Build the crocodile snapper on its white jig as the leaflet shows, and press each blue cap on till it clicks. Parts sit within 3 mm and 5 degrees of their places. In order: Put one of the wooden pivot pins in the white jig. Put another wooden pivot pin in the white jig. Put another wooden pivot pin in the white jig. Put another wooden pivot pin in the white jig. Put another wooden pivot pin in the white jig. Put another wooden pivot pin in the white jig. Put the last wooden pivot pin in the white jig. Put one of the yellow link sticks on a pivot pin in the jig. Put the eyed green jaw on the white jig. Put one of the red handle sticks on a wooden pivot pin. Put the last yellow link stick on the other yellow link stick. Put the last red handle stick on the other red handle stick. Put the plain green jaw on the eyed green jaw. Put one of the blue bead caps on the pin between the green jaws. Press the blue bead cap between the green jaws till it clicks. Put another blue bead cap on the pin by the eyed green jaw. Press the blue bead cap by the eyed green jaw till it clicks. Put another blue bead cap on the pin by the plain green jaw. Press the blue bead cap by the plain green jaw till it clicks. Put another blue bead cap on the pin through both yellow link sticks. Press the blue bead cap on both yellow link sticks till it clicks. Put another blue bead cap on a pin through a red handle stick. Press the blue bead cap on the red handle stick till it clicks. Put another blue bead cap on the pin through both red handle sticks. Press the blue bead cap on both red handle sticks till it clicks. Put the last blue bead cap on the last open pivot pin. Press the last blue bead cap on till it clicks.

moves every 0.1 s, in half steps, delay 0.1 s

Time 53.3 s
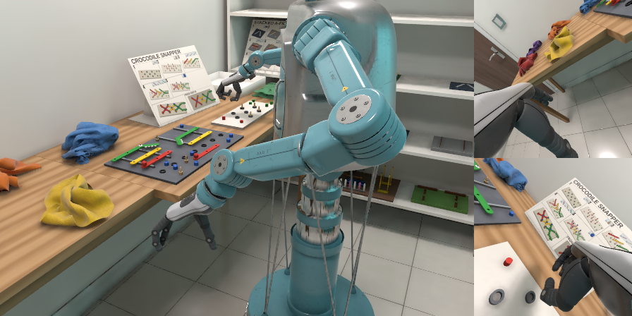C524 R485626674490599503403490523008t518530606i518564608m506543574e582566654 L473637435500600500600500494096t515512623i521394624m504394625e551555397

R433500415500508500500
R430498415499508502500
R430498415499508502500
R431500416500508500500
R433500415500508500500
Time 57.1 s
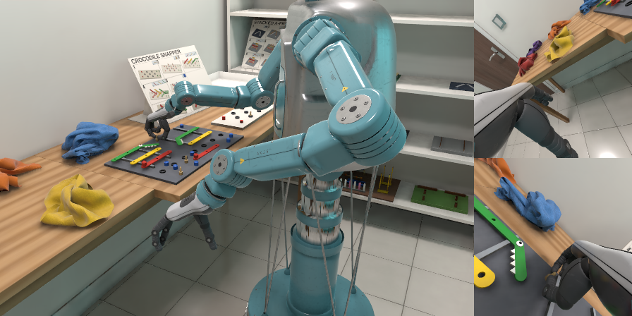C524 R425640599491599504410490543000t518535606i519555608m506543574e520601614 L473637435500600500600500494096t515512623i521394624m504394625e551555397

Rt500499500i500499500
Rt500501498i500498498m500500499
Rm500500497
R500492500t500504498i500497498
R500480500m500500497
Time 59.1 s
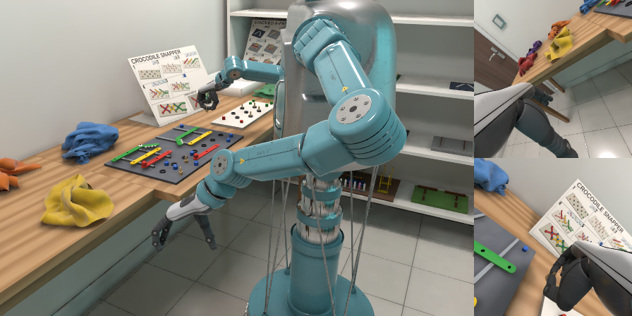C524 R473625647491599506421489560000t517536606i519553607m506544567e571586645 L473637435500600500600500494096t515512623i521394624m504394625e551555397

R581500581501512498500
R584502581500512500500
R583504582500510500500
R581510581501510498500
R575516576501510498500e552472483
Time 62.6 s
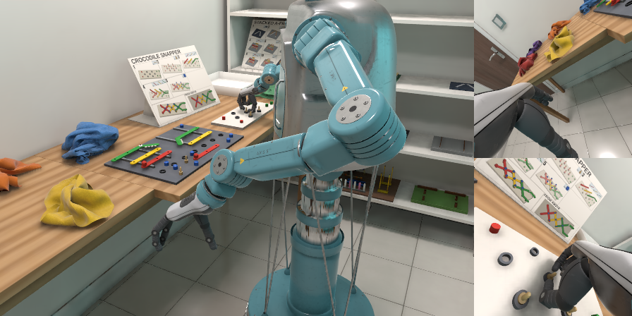C524 R509639683493599508431489572012t518526607i518563608m506544568e596578637 L473637435500600500600500494096t515512623i521394624m504394625e551555397

R500480500m500500504
R498466490500496500500m500500502
R490454474500490500500
R481454451500482500500
R473462429500472500500e510472513
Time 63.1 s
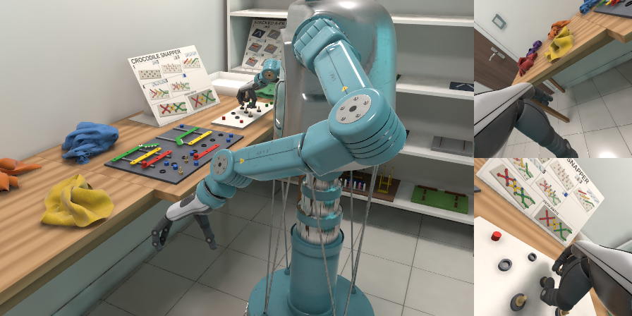C524 R507631679492599508428489568008t518531606i518563608m507544574e598574638 L473637435500600500600500494096t515512623i521394624m504394625e551555397

R468474415498466499500e503472518
R465484413498464499500e498478519
R467492417499462502500
R469496421499462502500
R470498422498462499500
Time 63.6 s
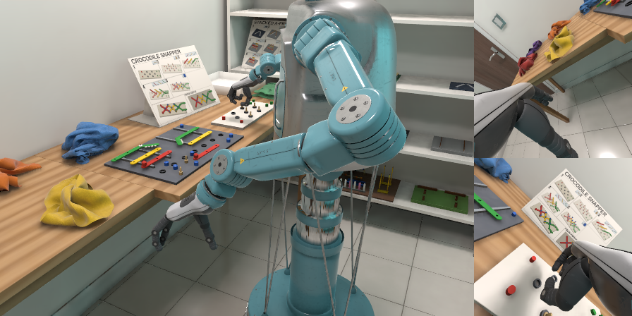C524 R499626658490599505410489543008t518531606i518563608m507544574e597569642 L473637435500600500600500494096t515512623i521394624m504394625e551555397

R471500425498462499500
R471500425499462502500
R471500428499462502500
R473500429500462500500
R473500432500462500500e452476541
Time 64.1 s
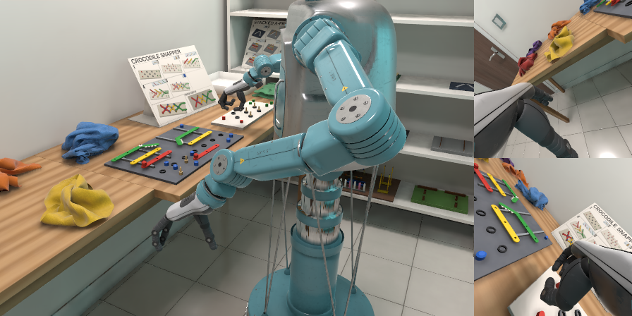C524 R492626639489599502401489513008t518531606i518563608m507544574e591567648 L473637435500600500600500494096t515512623i521394624m504394625e551555397

R473500432497462500500
R473500432498462499500
R473500432500462500500
R473500432499462502500
R473500432497462500500
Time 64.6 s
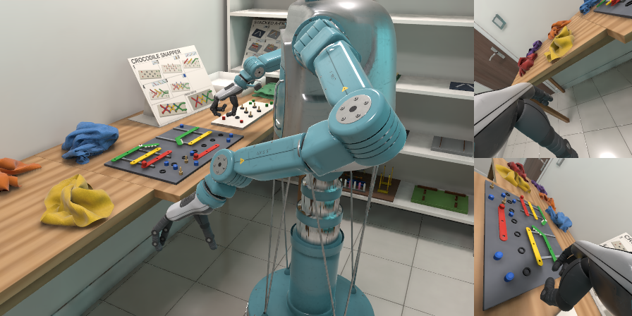C524 R484626619490599498404490476008t518531606i518563608m507544574e572560660 L473637435500600500600500494096t515512623i521394624m504394625e551555397

R473500435498464499500
R475500439500464500500e435508507
R473498437500464500500e452540492
R473498432497462500500e453556482
R471500430497462500500
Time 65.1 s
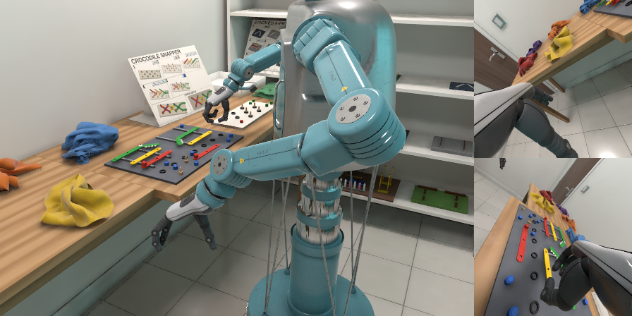C524 R478626602491600495417490445008t518531606i518563608m507544574e556565661 L473637435500600500600500494096t515512623i521394624m504394625e551555397

R471500428498462499500
R471498425500462500500
R471498425499460502500
R471500425499462502500
R469500424500462500500
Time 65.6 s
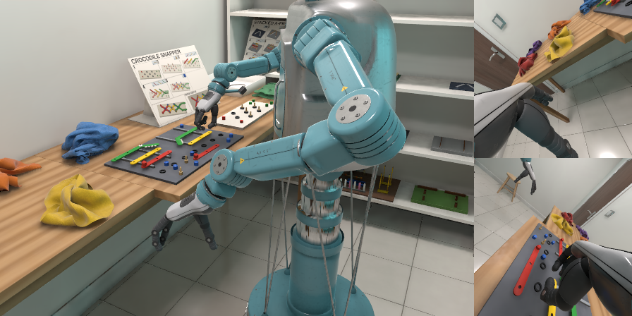C524 R470626583494599492441490420008t518531606i518563608m507544574e540580651 L473637435500600500600500494096t515512623i521394624m504394625e551555397

R467502420500462500500
R466504418500462500500
R467506417500464500500
R469510418500468500500
R473516429500472500500
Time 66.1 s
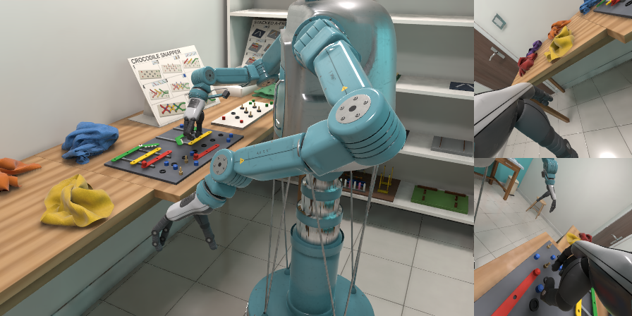C524 R462627562497599490471490405008t518531606i518563608m507544574e520588635 L473637435500600500600500494096t515512623i521394624m504394625e551555397

R478520444500478500500
R486522463499486502500
R492520478
R496512492500498500500
hold
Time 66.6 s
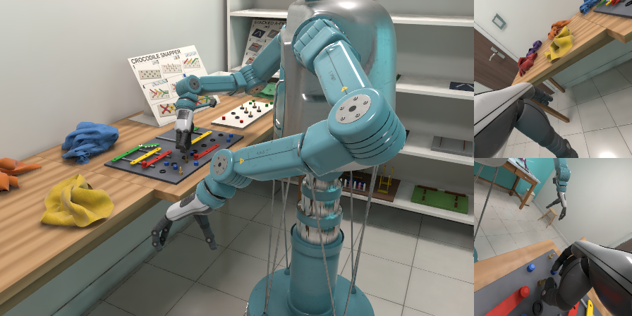C524 R458632550498599490485490402008t518531606i518563608m507544574e513590626 L473637435500600500600500494096t515512623i521394624m504394625e551555397

hold
R499516502
R499532502
R498534499
R498526499
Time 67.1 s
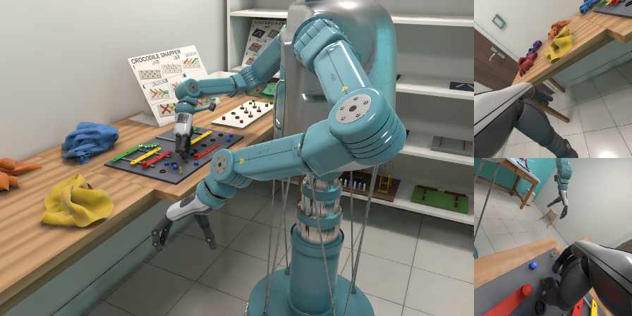C524 R458636550499599490485490402008t518531606i518563608m507544574e513591625 L473637435500600500600500494096t515512623i521394624m504394625e551555397

R500516500
hold
hold
hold
Rt500504500i500495500
hold
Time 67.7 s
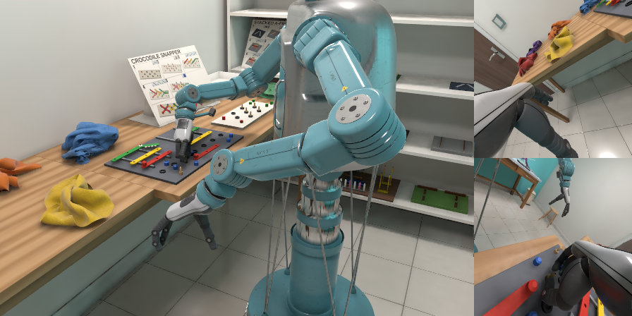C524 R458640550499599490485490402006t518531606i518562608m507544574e514592624 L473637435500600500600500494096t515512623i521394624m504394625e551555397

Ri501495500
Rt500502500i501495500
Rt500502500i501495500
Rt500502500i500495500
Rt500503500i500495500
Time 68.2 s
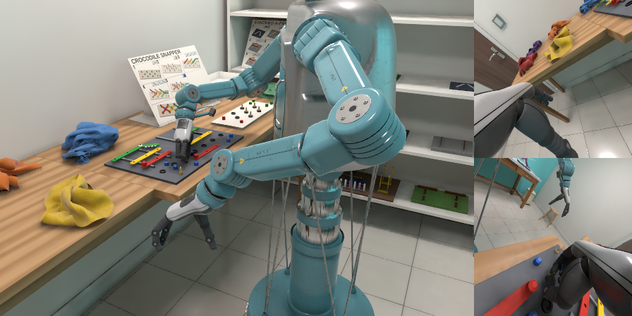C524 R458640550499599490485490402000t518535606i519555608m507544574e514592624 L473637435500600500600500494096t515512623i521394624m504394625e551555397

Rt500499499i500499499
Rt500501498i500498498m500500498
Rm500500497
R500492500t500503499i500497499m500500497
R500480500m500500497
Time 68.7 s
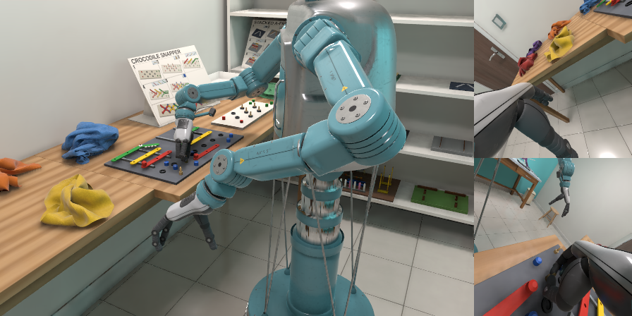C524 R458639550499599490485490402000t517536606i519553608m507544571e514592624 L473637435500600500600500494096t515512623i521394624m504394625e551555397

R499466507500502500500m500500497
R502454520m500500497
R503452544500502500500t501503499m500500497
R502458571500504500500
R504470593500506500500
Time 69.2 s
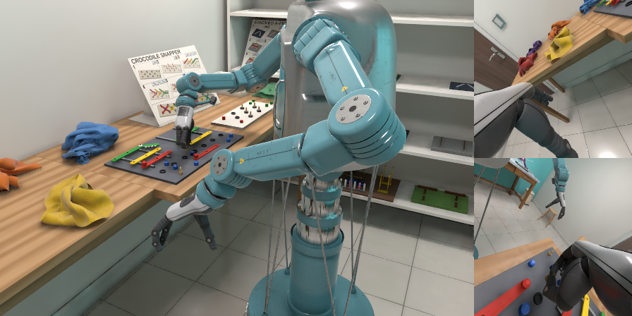C524 R458628559498599490483490402000t518536606i519553608m507544567e516588632 L473637435500600500600500494096t515512623i521394624m504394625e551555397

R507480603498506499500
R510488608498508499500
R510496608500508500500
R512500610500508500500
R514500609501508498500
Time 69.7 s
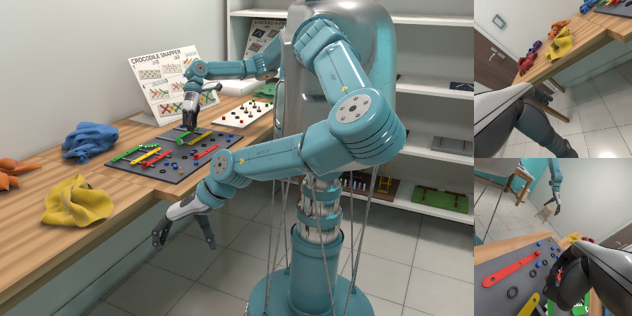C524 R460625587497599489476489403000t518536606i519553608m507544566e528580647 L473637435500600500600500494096t515512623i521394624m504394625e551555397

R517500609501510498500
R521502607500510500500
R524502607500510500500
R527500607501508498500
R530500606501508498500
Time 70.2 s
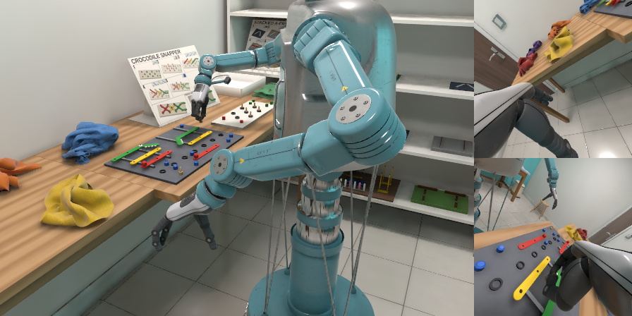C524 R465625613496599490469489406000t518536606i519553608m507544566e538572656 L473637435500600500600500494096t515512623i521394624m504394625e551555397

R534502605500510500500
R538502603500510500500
R541500602501510498500
R542500601501508498500e526444519
R546500599500508500500e523444516
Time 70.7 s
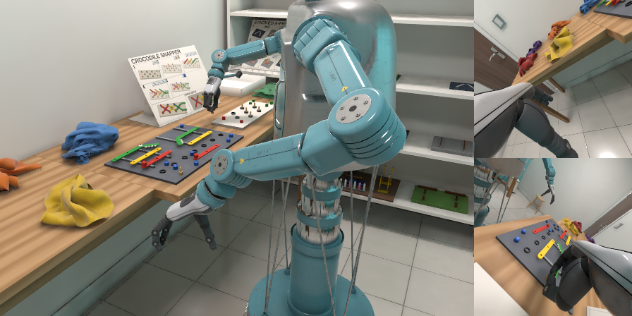C524 R476625643496599490460489409000t518536606i519553608m507544566e550557663 L473637435500600500600500494096t515512623i521394624m504394625e551555397

R549502599500508500500
R550506597501508498500
R550512594501508498500
R549518586501506498500
R543526574501504498500
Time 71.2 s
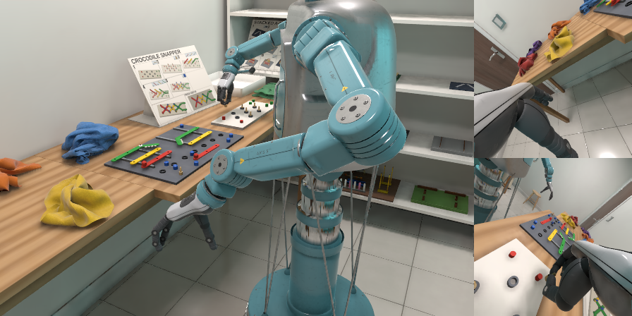C524 R489627668495599490454489412000t518536606i519553608m507544566e554551665 L473637435500600500600500494096t515512623i521394624m504394625e551555397

R533532558500504500500
R521534538
R511534519
R503526505
hold
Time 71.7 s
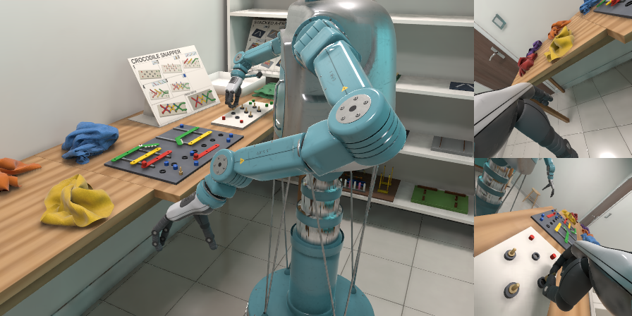C524 R494635677495599490452489413000t518536606i519553608m507544566e552561662 L473637435500600500600500494096t515512623i521394624m504394625e551555397

hold
R499500502
R499500502501500498500
hold
Ri501497498
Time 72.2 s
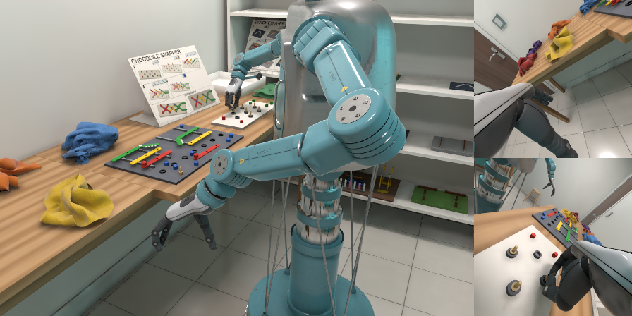C524 R494636677495599491452490413000t518536606i519553608m507544566e551561662 L473637435500600500600500494096t515512623i521394624m504394625e551555397

hold
R500504500
R498508499502502501500
R498512499
R500512500
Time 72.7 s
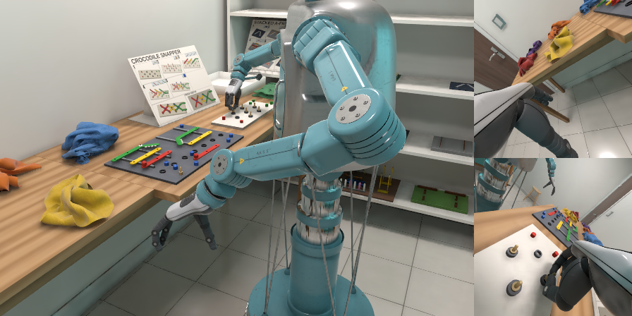C524 R494637677495600491452490413000t518536606i520553608m507544566e552562662 L473637435500600500600500494096t515512623i521394624m504394625e551555397

R500512500
R500510500
hold
R500502500
hold
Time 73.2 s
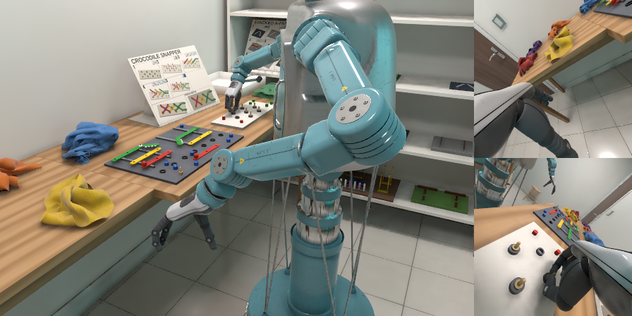C524 R494639677495599491452490413000t518536606i519553608m507544566e551564661 L473637435500600500600500494096t515512623i521394624m504394625e551555397

hold
Rt500501500i500499499
Rt500500501i500500501
Rt500499500i500501500
Rt500498500i500502500
Rt500497500i500502499
Rt500496501i500503500
Rt500492500i499509500m500500503
Rt500492500m500500505
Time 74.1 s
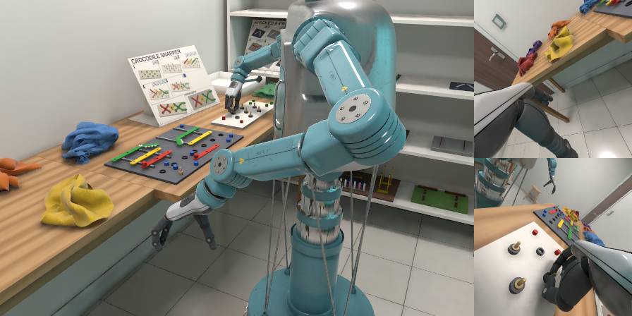C524 R494639677495599491452490413003t518532606i519556608m507544566e551564661 L473637435500600500600500494096t515512623i521394624m504394625e551555397

Rt500496500i499505500m500500506
Rt500502500
R500492500t500504500m499500503
R500478500t500503500
R495464491
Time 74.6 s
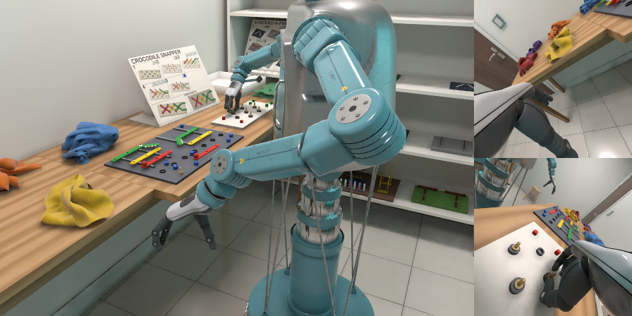C524 R494638677495600491452490413009t518529606i518563608m506544574e552562662 L473637435500600500600500494096t515512623i521394624m504394625e551555397

R487456474500498500500
R476456450500496500500e510442516
R465462425497496500500e506444512
R458472409497494500500e497464507
R454484401497492500500
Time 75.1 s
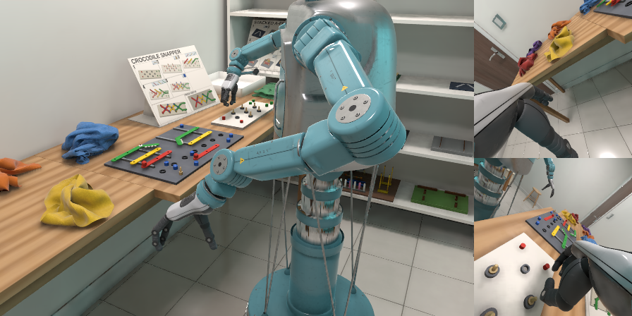C524 R488628664495599491454490412008t518530606i518563608m506544574e554550665 L473637435500600500600500494096t515512623i521394624m504394625e551555397

R452490400500492500500
R453496395499492502500
R453498395499492502500
R456500395499492502500
R459500395499492502500
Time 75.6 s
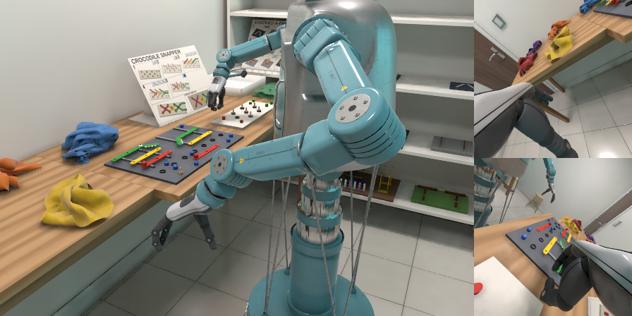C524 R476626638496599491461490409008t518530606i518563608m506544574e550559663 L473637435500600500600500494096t515512623i521394624m504394625e551554397

R462500395500492500500
R465498394500490500500
R466498393499490502500
R469500392499490502500
R473500391500490500500
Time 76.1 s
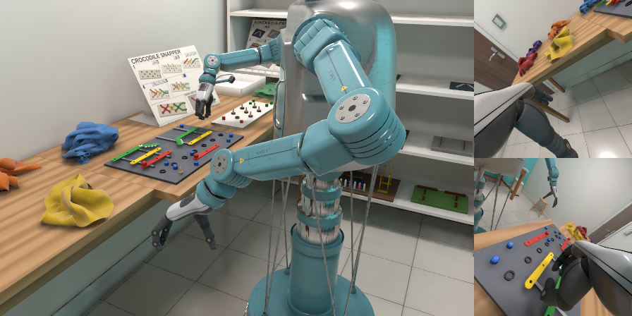C524 R466626610497599490468490406008t518530606i518563608m506544574e539573655 L473637435500600500600500494096t515512623i521394624m504394625e551554397

R476500390500490500500e446538462
R477500389499492502500
R478500390499492502500
R483498388500490500500
R485498388500490500500
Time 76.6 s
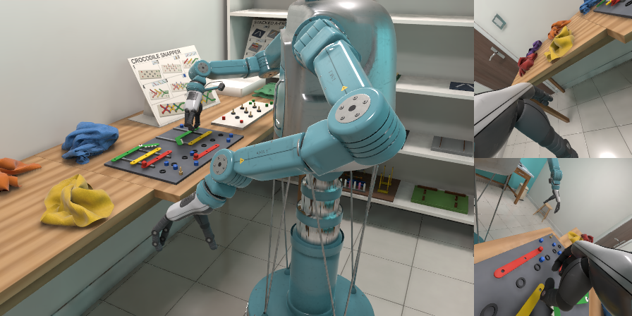C524 R461626583497599490476490404008t518530606i518563608m506544574e527581646 L473637435500600500600500494096t515512623i521394624m504394625e551554397

R487500389499492502500
R490500389497492500500
R491500390500492500500
R493504391500492500500
R493510394499494502500
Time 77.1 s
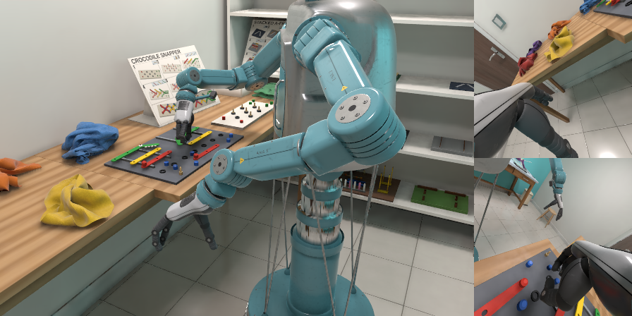C524 R457626551499600490484490402008t518530606i518563608m506544574e510589625 L473637435500600500600500494096t515512623i521394624m504394625e551554397

R496514407499496502500
R496516422500496500500
R498520442500496500500
R499522460
R499518479
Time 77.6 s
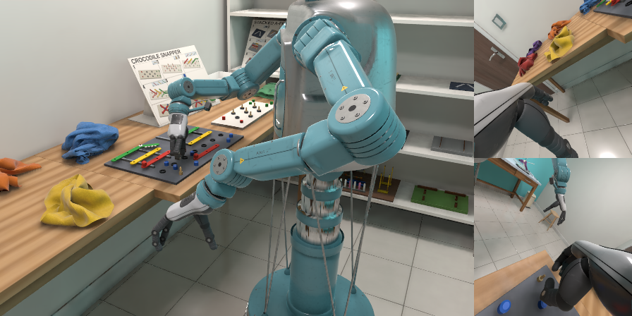C524 R456631530499599490488490401008t518530606i518563608m506544574e505592610 L473637435500600500600500494096t515512623i521394624m504394625e551554397

hold
R500504500
hold
R500500500
R500502500
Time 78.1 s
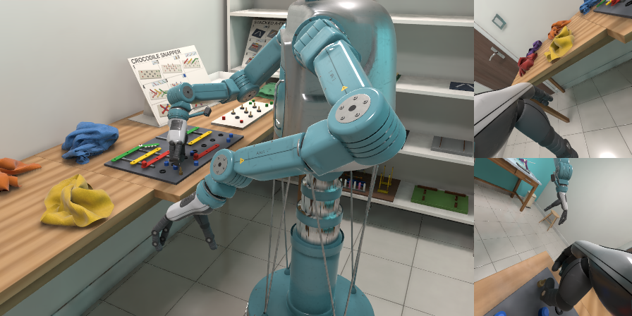C524 R456633529499599490488490401008t518530606i518563608m506544574e505592609 L473637435500600500600500494096t515512623i521394624m504394625e551554397

R500516500
R500532500
R500534500
R500526500
R500514500
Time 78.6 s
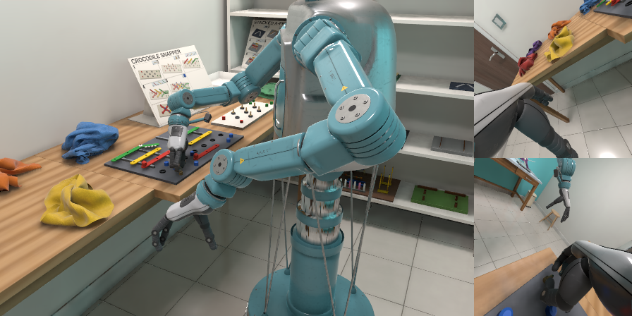C524 R456639529499599490488490401008t518530606i518563608m506544574e506594608 L473637435500600500600500494096t515512623i521394624m504394625e551554397

R500506500
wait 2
Rt500502500i500497500
Rt500504500i500495500
Rt500504500i500495500
Rt500504500i500495500
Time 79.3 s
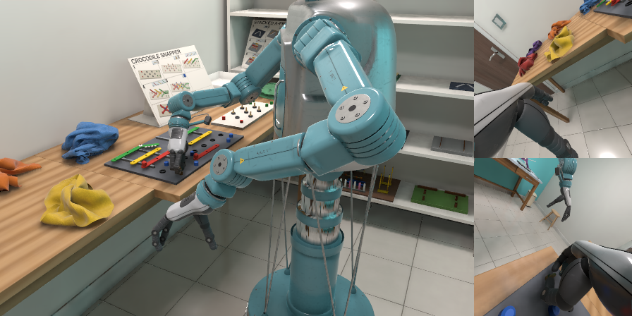C524 R456639529499599490488490401004t518532606i518560608m506544574e507594608 L473637435500600500600500494096t515512623i521394624m504394625e551554397

Ri501495500
Rt500502500i501495500
Rt500502500i501495500
Rt500503500i500496500
Rt500500499i500499499
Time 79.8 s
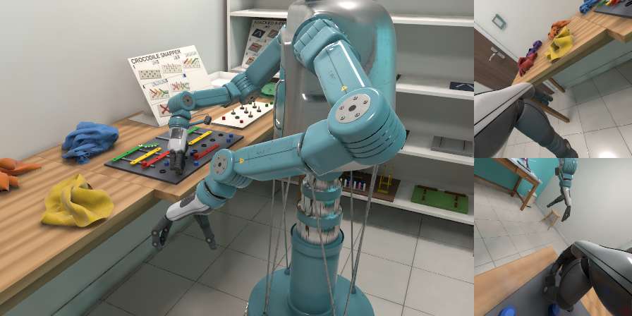C524 R456639529499599490488490401000t518536607i519554609m506544574e507594608 L473637435500600500600500494096t515512623i521394624m504394625e551554397

Rt500501498i500499498m500500497
R500498500t500502498i500496498
R500486500t500503499m500500497
R500472503m500500497
R503458515499498502500t501503499m500500497
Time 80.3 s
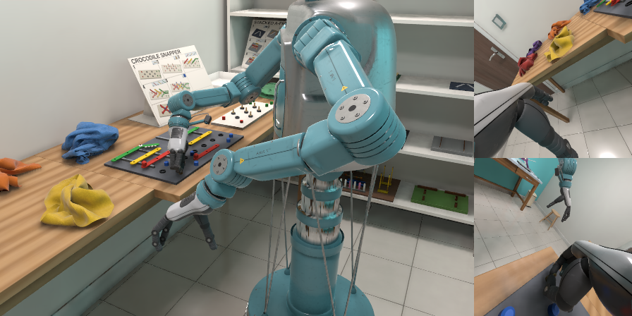C524 R456637529499599490488490401000t517536606i519552608m506544571e506593609 L473637435500600500600500494096t515512623i521394624m504394625e551554397

R509450533m500500497
R518454561500496500500
R527464584501494498500m500500498
R532476600501494498500
R535486606498492499500
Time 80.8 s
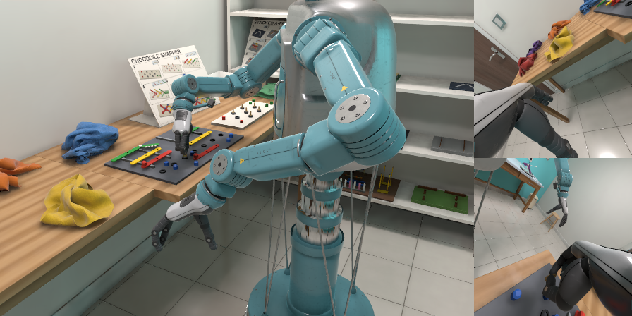C524 R460627540498599490491489401000t518536606i519552608m506544567e509591620 L473637435500600500600500494096t515512623i521394624m504394625e551554397

R536494609498492499500
R534498610501490498500
R534500610501490498500
R536502609501490498500
R536502609501492498500
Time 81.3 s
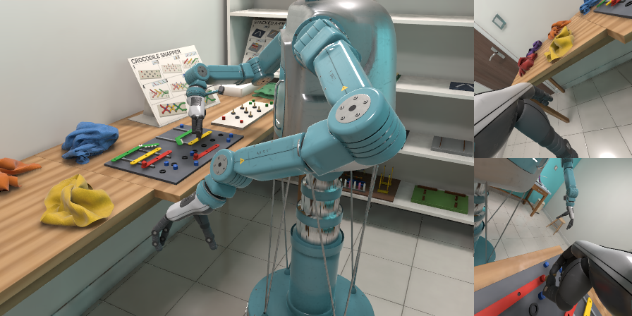C524 R470625572499599489499489401000t518536606i519552608m506544566e525582644 L473637435500600500600500494096t515512623i521394624m504394625e551554397

R536502609500492500500
R536502609498490499500
R534500610500490497500
R533500609501490498500
R536500609501490498500
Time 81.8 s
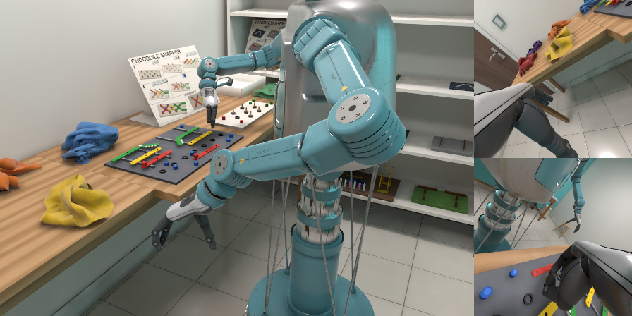C524 R479625600501599489507489401000t518536606i519552608m506544566e539570657 L473637435500600500600500494096t515512623i521394624m504394625e551554397

R536502609501490498500
R536502609500490500500e528446525
R534500607500492500500
R534500610501492498500
R536504609501492498500
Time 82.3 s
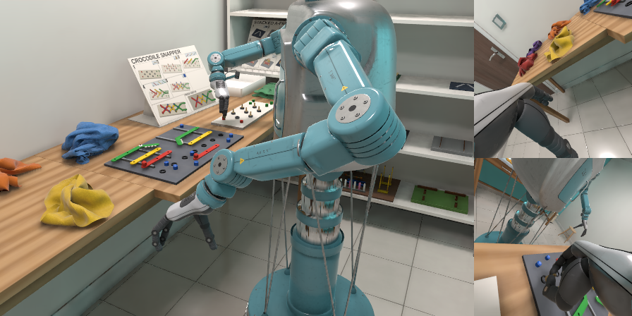C524 R487625626501599489515489402000t518536606i519552608m506544566e546559662 L473637435500600500600500494096t515512623i521394624m504394625e551554397

R534508607503492500500
R532514603503492500500
R530520594501492498500
R525530577
R520534558501496498500
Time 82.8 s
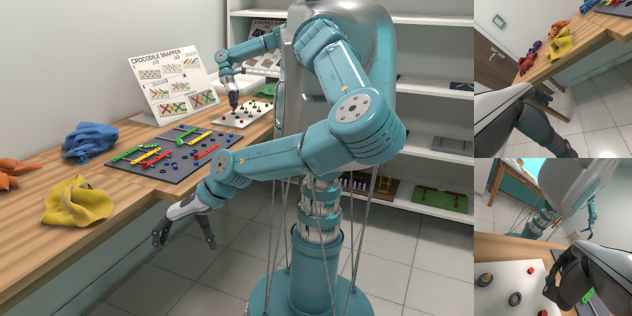C524 R497628655502599489522489403000t518536606i519552608m506544566e547558663 L473637435500600500600500494096t515512623i521394624m504394625e551554397

R512536533
R504534514
R500522503
hold
R499500502
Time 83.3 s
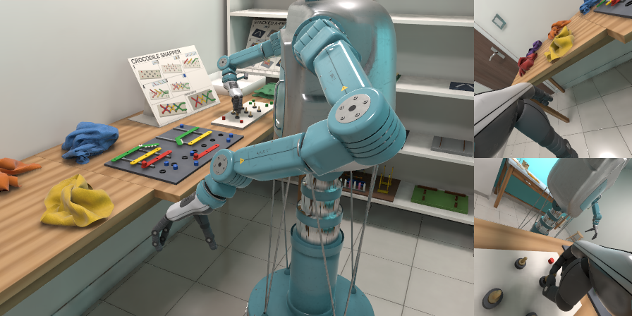C524 R499636662503599489523489403000t518536606i519552608m506544566e544563661 L473637435500600500600500494096t515512623i521394624m504394625e551554397

hold
hold
R501504498502500501500
R501508498
R501510498
